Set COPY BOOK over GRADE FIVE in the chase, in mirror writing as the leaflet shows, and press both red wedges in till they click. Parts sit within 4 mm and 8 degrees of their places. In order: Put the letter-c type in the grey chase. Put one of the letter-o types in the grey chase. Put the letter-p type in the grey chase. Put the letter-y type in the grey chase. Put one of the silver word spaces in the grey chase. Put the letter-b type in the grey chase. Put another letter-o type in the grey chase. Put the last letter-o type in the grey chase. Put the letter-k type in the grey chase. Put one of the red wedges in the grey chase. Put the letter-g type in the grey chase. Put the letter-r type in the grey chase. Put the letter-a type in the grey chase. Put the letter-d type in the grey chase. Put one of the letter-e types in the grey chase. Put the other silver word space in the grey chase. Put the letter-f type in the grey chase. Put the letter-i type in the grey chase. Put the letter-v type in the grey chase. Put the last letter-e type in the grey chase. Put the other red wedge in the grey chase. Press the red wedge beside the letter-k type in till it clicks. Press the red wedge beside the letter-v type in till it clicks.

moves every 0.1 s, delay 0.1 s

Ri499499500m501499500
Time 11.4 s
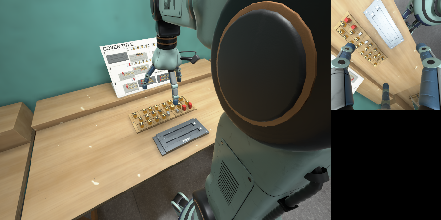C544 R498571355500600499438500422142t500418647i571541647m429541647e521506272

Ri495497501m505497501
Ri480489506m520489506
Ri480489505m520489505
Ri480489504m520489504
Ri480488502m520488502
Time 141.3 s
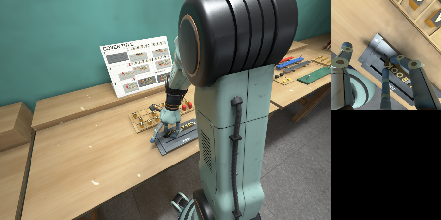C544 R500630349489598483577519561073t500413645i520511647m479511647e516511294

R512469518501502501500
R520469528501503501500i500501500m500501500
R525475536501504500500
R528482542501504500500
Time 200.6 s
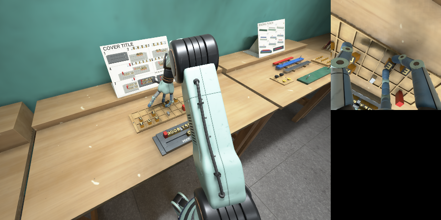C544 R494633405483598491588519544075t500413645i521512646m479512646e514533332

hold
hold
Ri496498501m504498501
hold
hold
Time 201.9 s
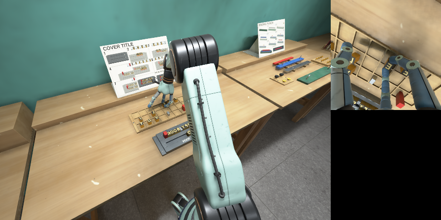C544 R494633404483598491588519544067t500413645i516508647m483509647e514533332

Ri490500496
R500499500
R501491498
R503483492501500501500
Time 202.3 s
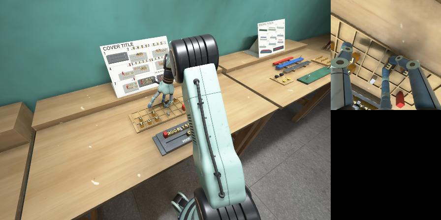C544 R494632404483598491588519544067t500413645i516508647m483509648e514533331

R510481477502500501500
R517483463502500501500
R521488455503500501500
R522492451503500502500
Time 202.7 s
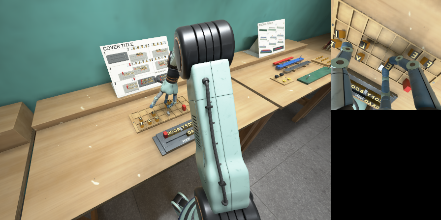C544 R499626393481598495588519544067t500413645i516509647m483509648e516525322

R523495449503499502500
R523497449503499501500
R523499449503500501500
R523500450502500501500
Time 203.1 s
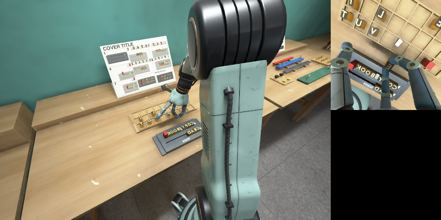C544 R510624368478597501587519546067t500413645i516509647m483509648e520511298

R522500452502499501500
R520501455502499501500
R515503466501500501500
R510503477
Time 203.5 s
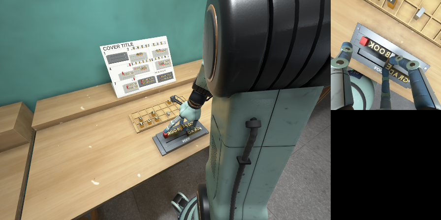C544 R518624351476597505586519547067t500413645i516509647m483509648e520508285

R505503490500500500500
R502503497
R501502500
hold
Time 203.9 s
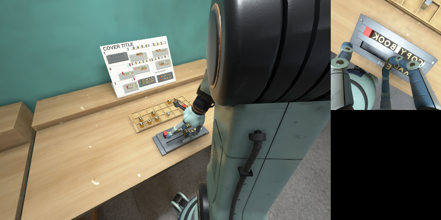C544 R520626347475597505586520547067t500413645i516509647m483509648e520507280

hold
hold
R501505500500498500500
R502510500501497499500
R502511500
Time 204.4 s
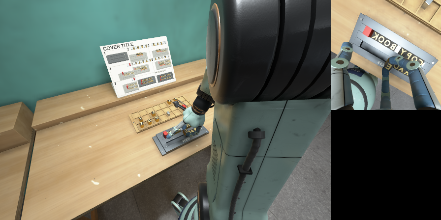C544 R520627347475597504585519549067t500413645i516509647m483509648e520507283

R500508500
R500504500
R500502500
R501502498
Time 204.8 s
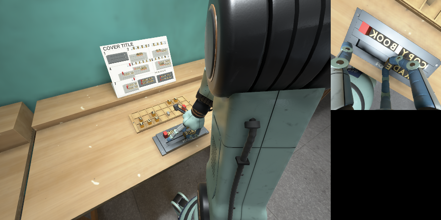C544 R520630347476597505585519549067t500413645i516509647m483509648e520508284

R502501497
R501501500496500498500
R499503502491500495500
R498504504487500494500i492499497m503500498
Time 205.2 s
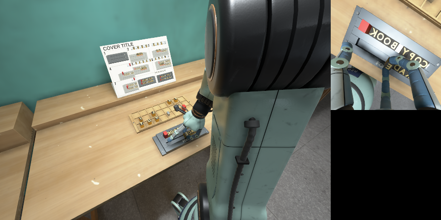C544 R521631347478598501585519549067t500413645i516509647m484509648e520508287

R498505505487500493500
R500504504492500495500
R501503502m505500497
Ri494500498m507500497
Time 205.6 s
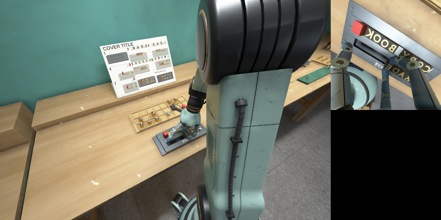C544 R520632348486598487587519546067t500413645i515508646m482509647e520510294

Ri497501499
hold
hold
Ri504502499m496502500
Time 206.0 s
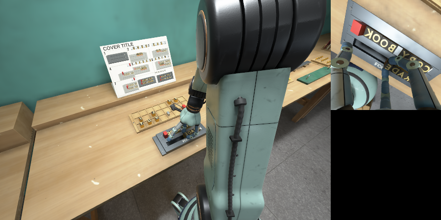C544 R521632348486598488587518546067t500413645i515507646m482508647e520510294

Rm496502499
hold
Ri504504500m496502500
Ri505505501m499501500
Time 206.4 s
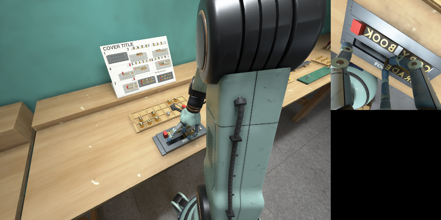C544 R521633348486598487587518546070t500413645i516507644m478510646e520510294

Ri507506503m500500501
Ri507507503
hold
Ri507507503m501499500
Rm502499500
R500502501i507506503
Ri508506503m501500500
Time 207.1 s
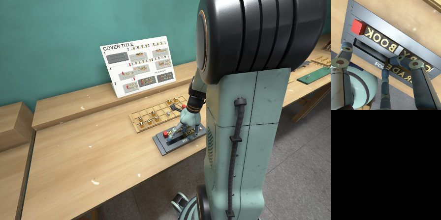C544 R521632348486598487587518546071t500413645i517509644m479510647e520510294

R500500501i508505503m499500500
R500493502
R499484504500501501500i508505503
R495473510i507503502
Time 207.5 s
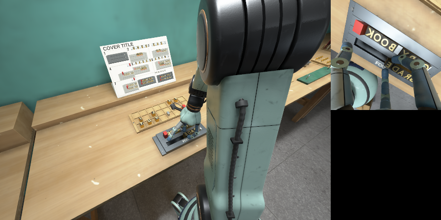C544 R520629348485598488587519546076t500413645i523513647m479510647e520509292

R492466518500502501500i500499500m500501500
R487468529500503500500i497498500m500502500
R484476538501503500500
R481485543501502501500
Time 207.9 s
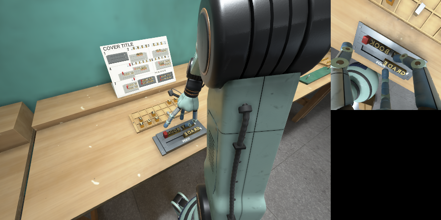C544 R516617358485598489588519543076t500413645i524513647m479511647e520509291

R480494545501503501500m500501500
R479504544501503501500
R479512543502503501500
R481521536502503501500
